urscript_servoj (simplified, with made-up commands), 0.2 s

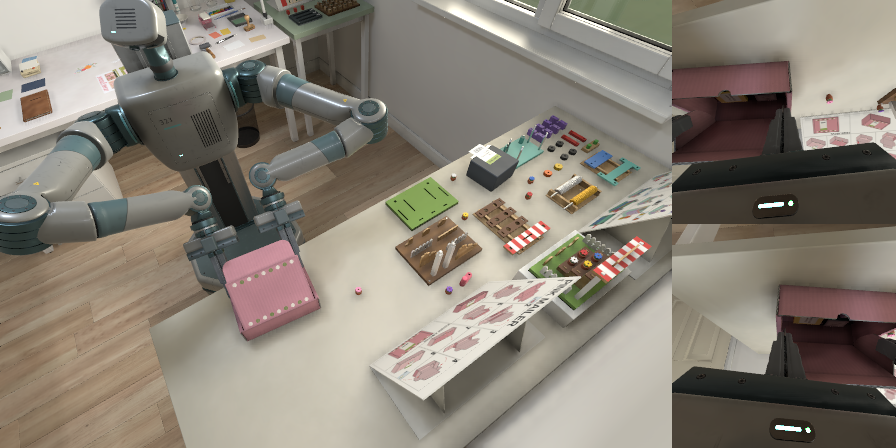R joints 107 22 -118 128 -137 85 125, 629 -86 97, 75 -6 -66, 13 99 6, 2. L joints 90 34 -98 129 -144 87 100, 642 101 97, 75 -5 -66, 2 100 -6, 2. Torso joints 548. Base. Camera 1155 0 941, -55 25 -80, 48 88 -6
right: servoj([1.8677, 0.3857, -2.0544, 2.2392, -2.3863, 1.4754, 2.1780])
right: rq_move(251)
left: servoj([1.5692, 0.5895, -1.7090, 2.2506, -2.5151, 1.5178, 1.7480])
left: rq_move(251)
set_torso([0.548])
set_base([0.000, 0.000, 0.0000])

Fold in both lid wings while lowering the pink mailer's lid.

right: servoj([1.8048, 0.3409, -2.1128, 2.2801, -2.5676, 1.6104, 2.2896])
right: rq_move(255)
left: servoj([1.5000, 0.5901, -1.7633, 2.3018, -2.7451, 1.5655, 1.8152])
left: rq_move(255)
set_base([0.000, 0.000, 0.0001])
